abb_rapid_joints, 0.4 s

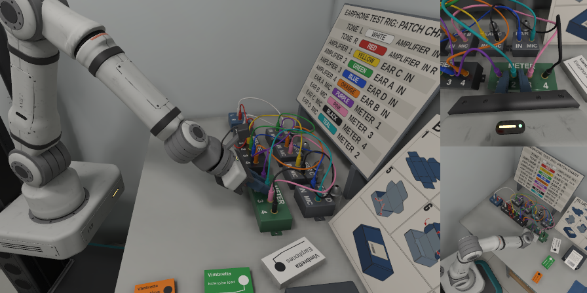R joints 10 17 117 91 23 -113, 659 -19 855, 72 27 -64, 35 -94 1, 20. Torso joints 293. Camera 640 -533 1281, -14 84 -53, 99 15 -1
MoveAbsJ [10.1,17.5,117.3,91.3,22.8,-112.7], vmax, fine, tool0;
g_MoveTo 20.3;
Set_torso [292.6];

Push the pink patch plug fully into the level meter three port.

MoveAbsJ [10.9,12.5,120.1,84.6,23.0,-105.8], vmax, fine, tool0;
g_MoveTo 69.1;
